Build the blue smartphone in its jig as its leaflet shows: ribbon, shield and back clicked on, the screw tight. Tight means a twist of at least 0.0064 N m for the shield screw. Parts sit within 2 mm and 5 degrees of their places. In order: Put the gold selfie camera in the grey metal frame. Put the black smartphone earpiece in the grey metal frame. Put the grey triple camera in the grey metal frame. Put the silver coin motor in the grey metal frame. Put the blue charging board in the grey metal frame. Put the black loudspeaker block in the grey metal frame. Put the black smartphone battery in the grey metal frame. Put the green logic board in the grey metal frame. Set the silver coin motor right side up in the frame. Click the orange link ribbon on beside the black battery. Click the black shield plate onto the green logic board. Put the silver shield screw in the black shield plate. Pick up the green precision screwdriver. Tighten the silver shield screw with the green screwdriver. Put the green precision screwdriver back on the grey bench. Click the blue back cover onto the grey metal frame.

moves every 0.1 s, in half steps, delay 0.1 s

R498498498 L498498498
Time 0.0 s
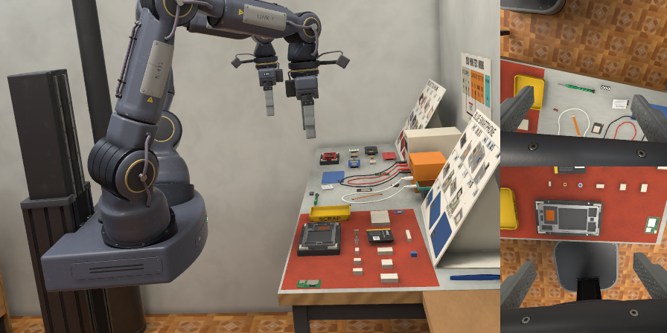C512 R530555578500600500497500400110e464476539 L511554677500600500503500600110e436475664

B502504498
B506514494
B512528487
B518541482
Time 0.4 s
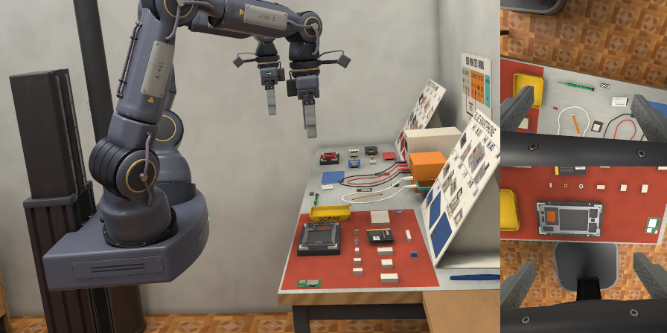C512 R531554579500600500496500400110e465476541 L513553678500600500504500600110e438475666

R499500506 B522551478
B524555476
B524555475
B522550478
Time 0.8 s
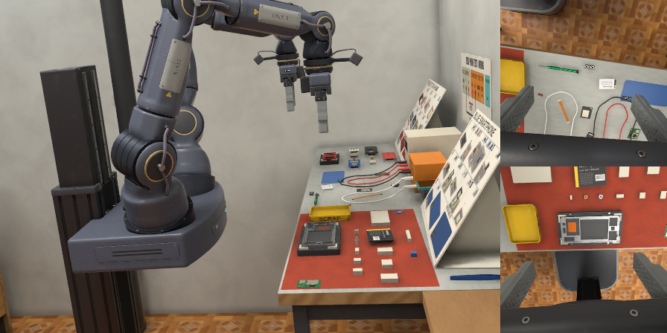C512 R541554593500600500489500401110e472476557 L529554693500600500511500599110e452475683

B518541482
B513531486
B506515493
hold
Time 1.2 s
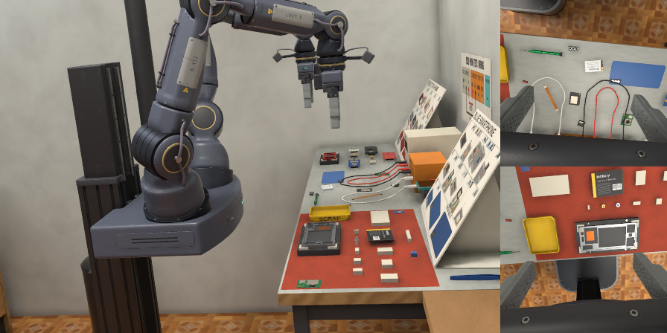C512 R549555603500600500484500401110e478476572 L542554704500600500516501599110e466475700

hold
hold
hold
hold
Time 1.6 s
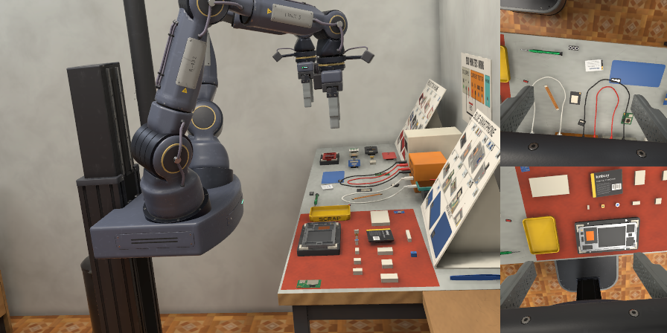C512 R548554602500600500484500401110e478476572 L542553703500600500516500599110e466475699

hold
hold
R500518492500484500460
R502542486500468500460
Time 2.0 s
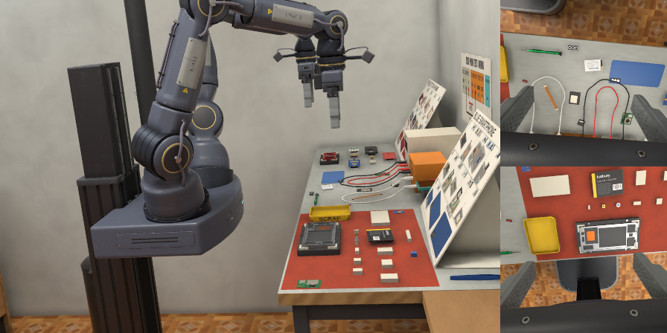C512 R548555603500600500485500401110e479476572 L542554703500600500516500599110e466475700

R504568480500450500460
R506582476500436500500
R508594472500426500460
R508596472502424498460
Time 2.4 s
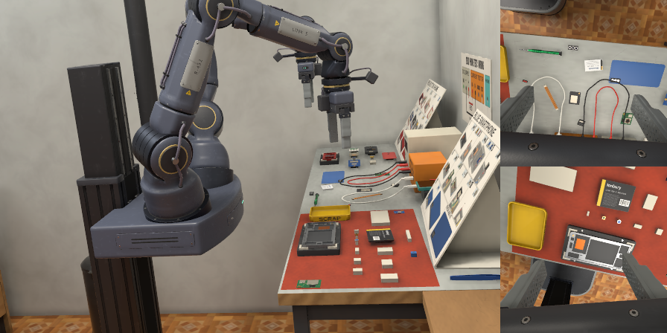C512 R550569599499600500524500403078e483478570 L542554703500600500516500599110e466475700

R508598472502424498460
R508596470500424498460
R508596472500424500460
R508596472500424500464
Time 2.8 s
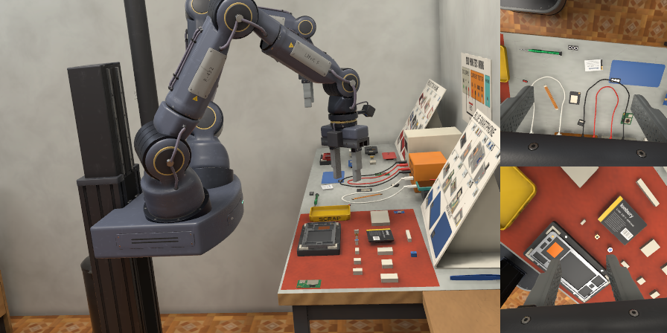C512 R552593592500600500576500435036e496486565 L542554703500600500516500599110e466475700

R508594472500426498500
R506586474500432498500
R502570480500448500500
R502552486502464500500
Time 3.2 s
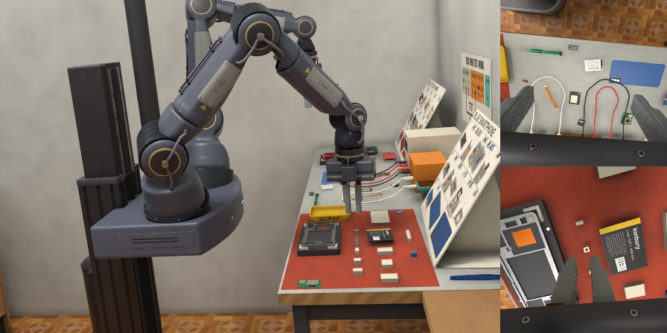C512 R553609588500600500596500473014e504494562 L542554703500600500516500599110e466475700

R502526494502482500500
R500508496500494498500
R498498500
hold
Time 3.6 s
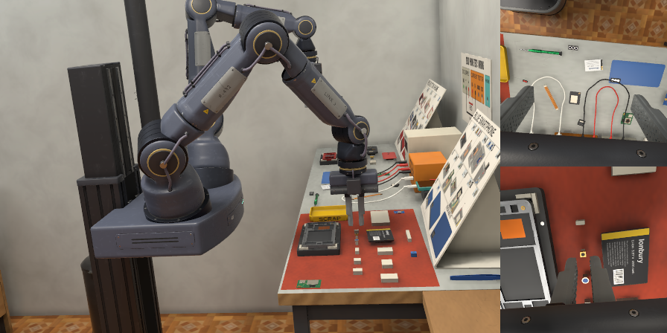C512 R554614586500600500599500485014e508498560 L542554703500600500516500599110e466475700

hold
hold
R498498498
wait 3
R498508496
R496518494500502500500
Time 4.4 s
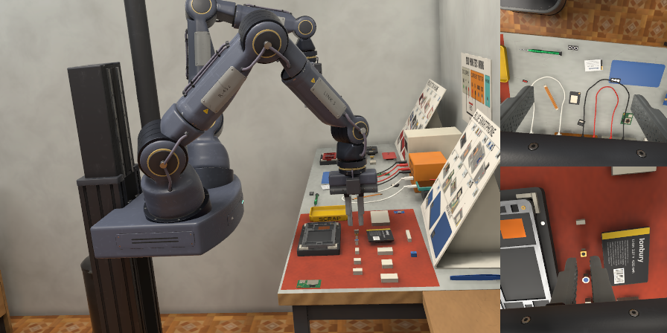C512 R554615586500600500599500484014e508498560 L542554703500600500516500599110e466475700

R496526494
R498524496
R498518498
R498512498
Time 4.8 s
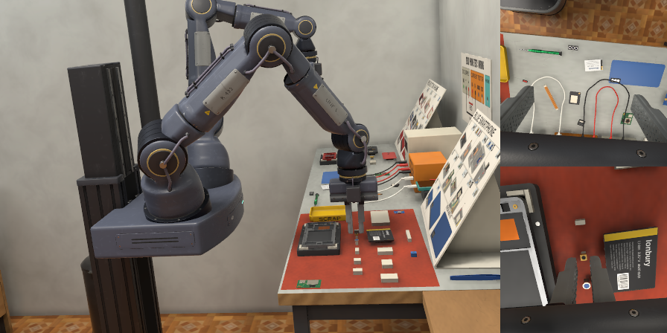C512 R554619585500600500599500483014e510500560 L542554703500600500516500599110e466475700

hold
hold
hold
R498500500500500500497
R498500500500500500496
